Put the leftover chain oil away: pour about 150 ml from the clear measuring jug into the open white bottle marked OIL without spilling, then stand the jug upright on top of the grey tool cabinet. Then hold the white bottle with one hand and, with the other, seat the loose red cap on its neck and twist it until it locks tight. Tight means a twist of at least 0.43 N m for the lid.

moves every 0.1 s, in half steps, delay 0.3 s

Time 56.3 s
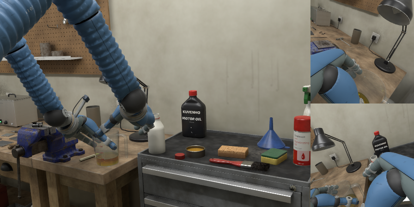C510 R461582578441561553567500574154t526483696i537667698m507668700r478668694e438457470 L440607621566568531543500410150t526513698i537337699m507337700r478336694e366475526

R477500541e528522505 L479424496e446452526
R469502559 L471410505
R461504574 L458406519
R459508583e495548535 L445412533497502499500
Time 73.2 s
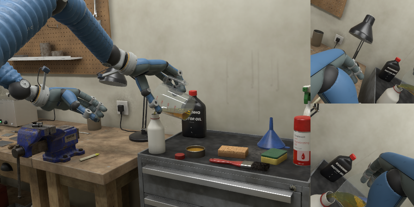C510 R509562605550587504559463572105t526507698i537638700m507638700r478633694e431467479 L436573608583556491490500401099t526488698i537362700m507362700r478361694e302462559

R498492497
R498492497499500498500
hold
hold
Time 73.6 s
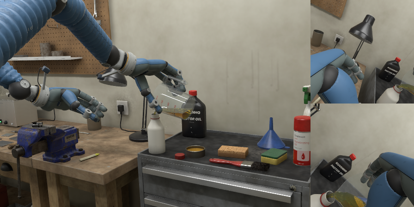C510 R509562605551586503559463572105t526507698i537638700m507638700r478633694e430468480 L436573608583556491490500401099t526488698i537362700m507362700r478361694e302462559

R498496497499498498500
hold
hold
hold
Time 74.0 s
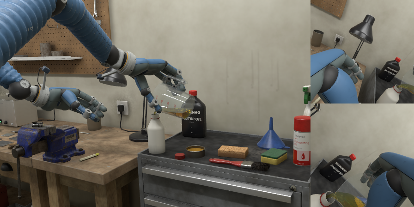C510 R509561605552586502558463572105t526507698i537638700m507638700r478633694e430468480 L436573608583556491490500401099t526488698i537362700m507362700r478361694e302462559

hold
hold
hold
hold
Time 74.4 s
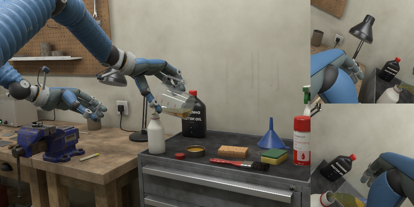C510 R509562606552585502558463573105t526507698i537638700m507638700r478633694e430468480 L436573608583556491490500401099t526488698i537362700m507362700r478361694e302462559

hold
hold
hold
hold
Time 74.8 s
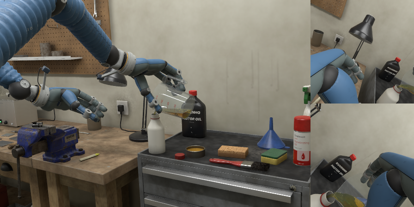C510 R509562606552585502558463573105t526507698i537638700m507638700r478633694e430468480 L436573608583556491490500401099t526488698i537362700m507362700r478361694e302462559

hold
hold
hold
hold
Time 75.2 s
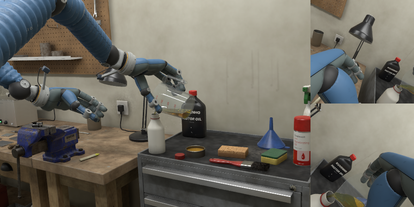C510 R509562606552585502558463573105t526507698i537638700m507638700r478633694e430468480 L436573608583556491490500401099t526488698i537362700m507362700r478361694e302462559

hold
hold
R499496494
R501496493502500503500
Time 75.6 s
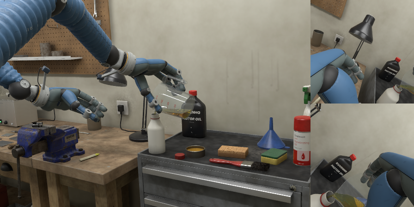C510 R509562606552585502558463573105t526507698i537638700m507638700r478633694e430468480 L436573608583556491490500401099t526488698i537362700m507362700r478361694e302462559

R506500490507500508500
R510502490511500515500
R515506485513500518500
R513506486513500523500
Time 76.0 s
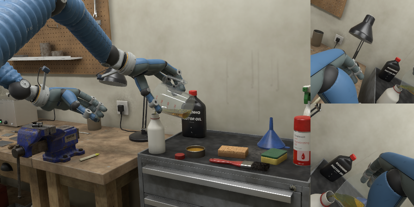C510 R509562605551586503558463573105t526507698i537638700m507638700r478633694e431467479 L436573608583556491490500401099t526488698i537362700m507362700r478361694e302462559

R511506487511500519500e554514490
R509502491508500514500
hold
hold
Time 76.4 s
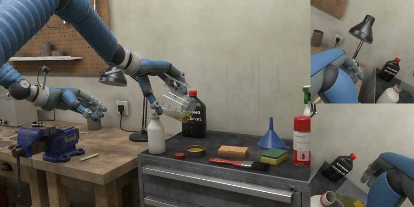C510 R511564604543590508561464570105t526507698i537638700m507638700r478633694e434465477 L436573608583556491490500401099t526488698i537362700m507362700r478361694e302462559

hold
R498494497502502499500
hold
hold
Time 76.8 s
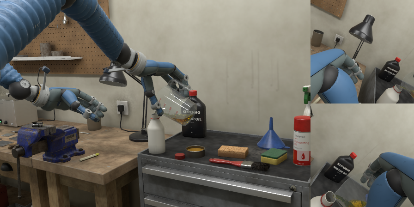C510 R511565604537592511564466569105t526507698i537638700m507638700r478633694e439464475 L436573608583556491490500401099t526488698i537362700m507362700r478361694e302462559

R499496494
hold
hold
hold
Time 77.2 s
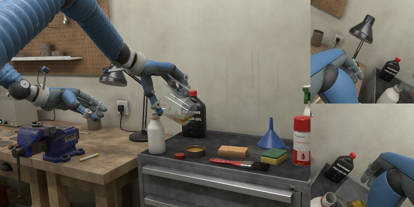C510 R511565604537592512564465568105t526507698i537638700m507638700r478633694e438465475 L436573608583556491490500401099t526488698i537362700m507362700r478361694e302462559

hold
hold
hold
hold
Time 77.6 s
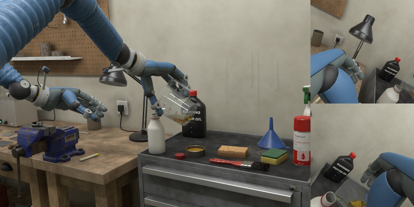C510 R511565604537592512564465568105t526507698i537638700m507638700r478633694e438464475 L436573608583556491490500401099t526488698i537362700m507362700r478361694e302462559

hold
hold
hold
hold
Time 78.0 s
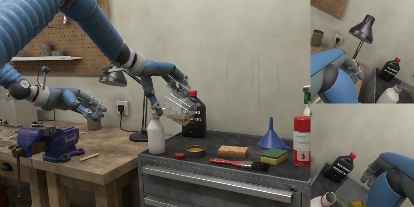C510 R511565604537592512564465568105t526507698i537638700m507638700r478633694e438464475 L436573608583556491490500401099t526488698i537362700m507362700r478361694e302462559

hold
hold
hold
hold
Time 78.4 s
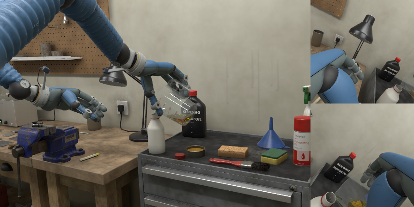C510 R511565604537592512564465568105t526507698i537638700m507638700r478633694e438464475 L436573608583556491490500401099t526488698i537362700m507362700r478361694e302462559

hold
hold
R502496495502498503500 Lt500501500i500499500m500499500r500499500
R503498494504498507500
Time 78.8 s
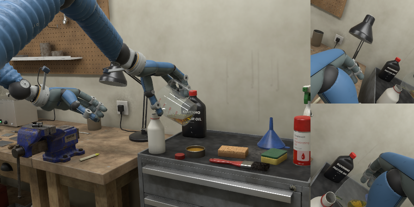C510 R511565604537592512564465568105t526507698i537638700m507638700r478633694e438464475 L436573608583556491490500401099t526488698i537362700m507362700r478361694e302462559

R509502491508498514500t502534499
R512504489512500521500
R515508487515500526500
R515510485519500530500
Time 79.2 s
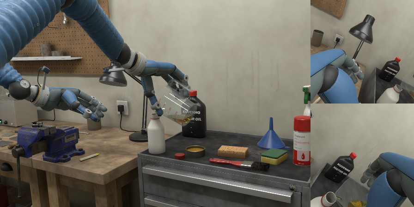C510 R512565604535593513565466568105t526507698i537638700m507638700r478633694e440464474 L436573608583556491490500401101t526489698i537362700m507362700r478361694e302462559

R516512484519500530500
R515512487519500530500
R517512493521504529500e574536481
R520514498524508530500e568544487 L501496497
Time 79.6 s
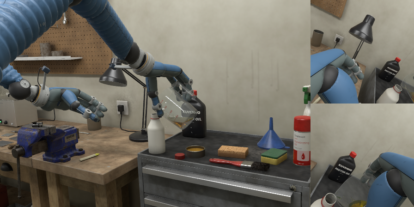C510 R513567603520596521570471566106t526507698i537638700m507638700r478633694e449463469 L436573608583556491490500401101t526489698i537362700m507362700r478360694e302462559

R527514508526514529500e556552498
R535512517525518527500e544562512 L503494498500496500500
R539516524526522526500e536572523 L505492504501492497500
R542518529528524526500e527578528 L510492510502488495500
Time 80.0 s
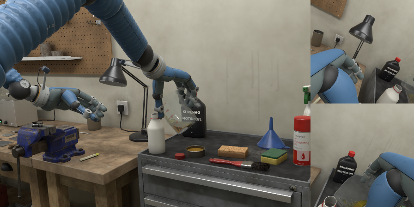C510 R516570604503594533576476560106t526507698i537638700m507638700r478633694e458465465 L436573608583556491490500401101t526489698i537362700m507362700r478360694e302462559

R543524531528524526500e521586534 L513496515500484491500
R543526536527526524500e515594540 L520498519500480488500
R542526538527526524500e513600539 L529502518500478488500
R539528538529526523500e512604537 L538508515501480490500
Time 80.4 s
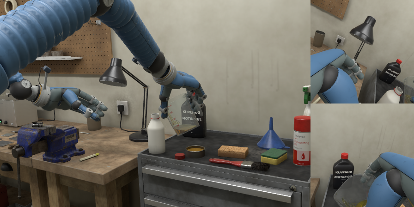C510 R521573608493589545585481549106t526507698i537638700m507638700r478633694e462471467 L437573609584555495494500400101t526489698i537362700m507362700r478360694e304462558

R538530536529526523500e509610536 L550516507501484493500
R535532533529526523500 L556524501500488496500
R533534530525524520500 L562526495501494497500
R530534525520520516500 L562528493
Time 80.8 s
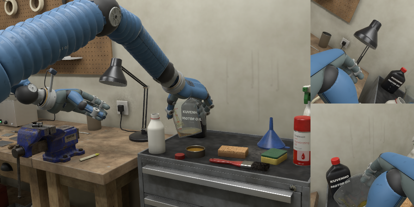C510 R529578616487579560594490533106t526507698i537638700m507638700r478633694e465484471 L442573613587549505505500400101t526489698i537362700m507362700r478360694e312465558

R525536516515514510500 L553526493
R523538508510510506500 L544520493
R513536499 L531514494
R506530494 L521506497
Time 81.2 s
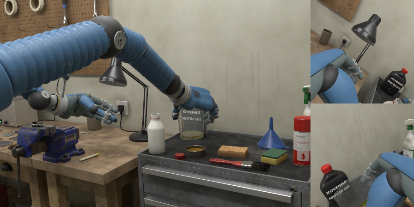C510 R535584624486568572598499520106t526507698i536638700m507638700r478633694e466498475 L452578614588547509510500401101t526489698i537361700m507362700r478360694e324470557

R498520492 L510504497
R491512491
hold
R485500490
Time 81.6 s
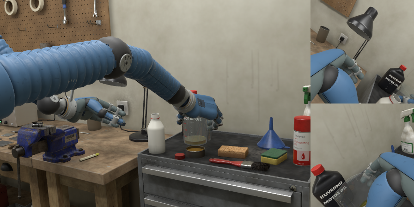C510 R541592626486565575599502516106t526507698i536638700m507638700r478633694e469511476 L459582613588547509510500401101t526489698i537362700m507362700r478360694e331475556

R485496490
hold
hold
hold
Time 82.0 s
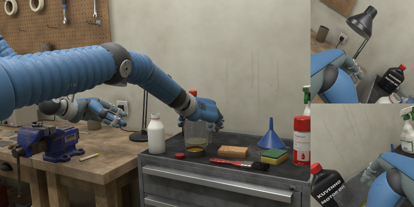C510 R541593626487564575599502516106t526507698i536638700m507638700r478633694e468513476 L460582613588547509510500401101t526489698i537361700m507362700r478360694e331475556

hold
hold
L496496500
hold
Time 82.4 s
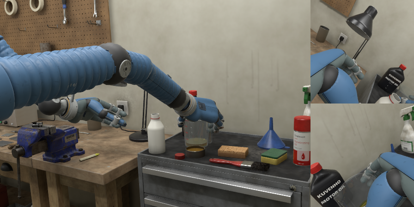C510 R541593626487564575599502516106t526507698i536638700m507638700r478633694e468513477 L460582613588547509510500401101t526489698i537361700m507362700r478360694e331475556

hold
L496496497
hold
hold
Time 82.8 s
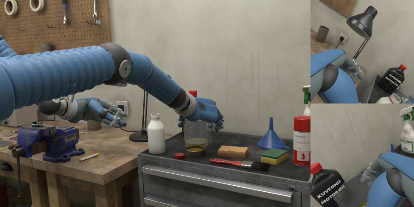C510 R541593626487564575599501516106t526507698i536638700m507638700r478633694e468513477 L459582613588547509510500401101t526489698i537361700m507362700r478360694e331475556

R486496487
R486500487
R486506487
R484508488
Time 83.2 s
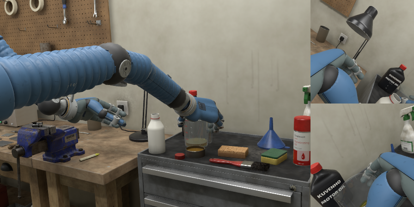C510 R541593626487564575599501516106t526507698i536638700m507638700r478633694e468513477 L459582613588547509510500401101t526489698i537361700m507362700r478360694e331475556

R487510489
R486492487
R486492487
hold
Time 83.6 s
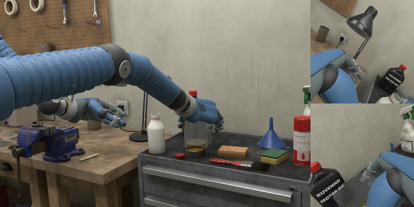C510 R541595626487564576599501516106t526507698i537638700m507638700r478633694e468514477 L459582613588547509510500401101t526489698i537361700m507362700r478360694e331475556

hold
hold
hold
R487494489501500502500t502526499i499484499m501491499 L500498496t500498500i500503500m500503500r500503500
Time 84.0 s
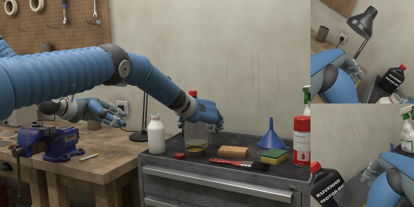C510 R541595626487564576599501516106t526507698i537638700m507638700r478633694e467513477 L459582613588547509510500401101t526489698i537361700m507362700r478360694e331475556

Rt500509500i500494500m500497500 L503502494t500493500i500504500m500502500
Rt500499500i500501500m500501500r500501500 L509514491t500498500i500502500m500502500
Rt500498500i500502500m500502500r500503500 L512528489t500492500i500504500m500503500
Rt500498500i500503500m500503500r500504500 L518544487t500502500i500499500m500501500
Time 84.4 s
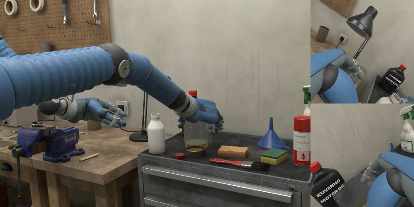C510 R541594626487564576599502516106t526506698i536638700m507638700r478633694e468514477 L459582613588547509510500401098t526488698i537363700m507363700r478362694e331475556

Rt501497500i500504500m500504500r500505500 L526554490i500499500
Rt501489500i500513500m500514500r500519500 L537554496m500499500
Rt501482499i500520500m500521500r500524500 L548550503
Rt500488499i500515500r500517499 L558540506
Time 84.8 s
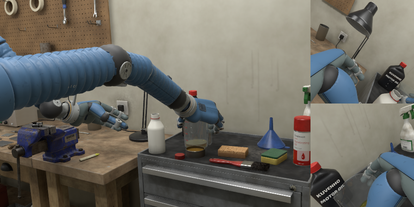C510 R541594626487564576599502516112t525503698i536641700m507641700r478636694e468514476 L462588611587548509510500401092t526483698i537365700m507365700r478363694e335481556

R483494486t500496500i500507500r500510500 L567532506
R482490480 L570520506
R485486469 L566512504
R488482458 L552504503
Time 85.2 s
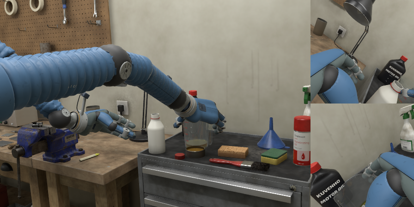C510 R541594626487564576599502515150t526487697i537662700m507662700r478660693e468514477 L471597612588547509510500400095t526486698i537364700m507364700r478363694e343491555

R489482449 L535500501
R488480447 L524498502
R492470440 L524498502
R500454431 L527498503
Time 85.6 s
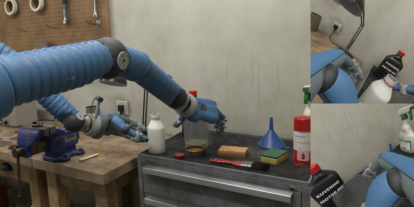C510 R542592623486563576599502516150t526487698i537662700m507662700r478664694e464505478 L483600613588547508510500400096t526486698i537364700m507364700r478363694e351497552

R507440432 L531496501
R505434440 L532494500t500497500i500502500m500503500r500502500
R494432460 L531496499t500495500i500505500m500505500r500505500
R482428480 L528498500t500495500m500505500r500505500
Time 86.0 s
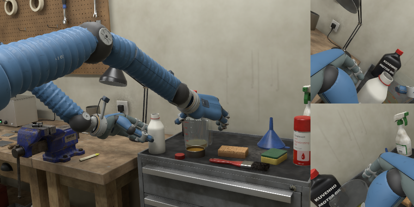C510 R543587616486563577599502516150t526487698i537662700m507662700r478664694e455497482 L487600614588547509510500400096t526486698i537364700m507364700r478363694e353499551

R473426497 L519498501t500496500i500505500m500504500r500505500
R470424508 L510496501t500495500m500502500r500506500
R472434507 L503494501t500499500m500502500r500502500
R476450502 Lt500496500i500505500m500505500r500505500
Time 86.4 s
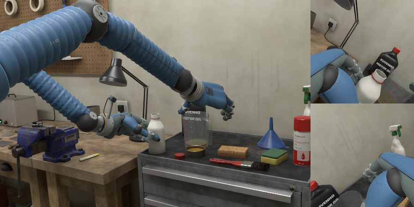C510 R546574609488563576599502515150t526487698i537662700m507663700r478664694e456484477 L493600614588547509510500400087t527482698i537369700m507369700r478367694e358502548

R480474497500496500500 L497496499t500496500m500505500r500505500
Li500505500m500505500r500505500
Lt500496500i500505500m500505500r500505500
Lt500496500i500505500m500505500r500505500
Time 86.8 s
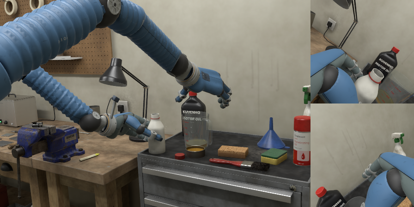C510 R544562611489565576599501514150t526487698i537662700m507663700r478664694e465476467 L495600614588547509510500401080t527478698i537373700m507373700r478372694e359503547

Lt500496500i500505500m500505500r500505500
R487498493 Lt500501500i500505500m500501500r500505500
Lt500495499i500503499m500502499r500505500
Lt501481497i500508498m500505498r500503500
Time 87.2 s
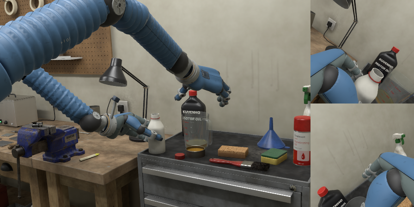C510 R543561612487564575599502515150t526487698i537662700m507663700r478664694e467476466 L496600614588547509510500401067t527473698i536380700m507380700r478380694e359503547

R488500495 Lt502468494i500515497m500508498
Lt502465493i500518497m500509498r500505499
Lt502466493i500519497m500511498r500506499
Li500520497
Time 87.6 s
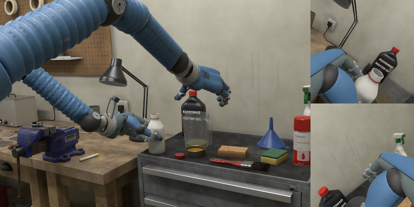C510 R543561611487564576599502516150t526487698i537662700m507663700r478664694e467476466 L495600614588547509510500401065t527472698i536382699m507381699r478385694e359503547

Rt500499500i501501500r500499500 Lt501466493i500520496
Rt500498499i502502499m501502499r499479501 L495496498499500498500
R488498495t500497499i504504499m503503500r500432484
Rt500497499i504506498m504504500r503407438
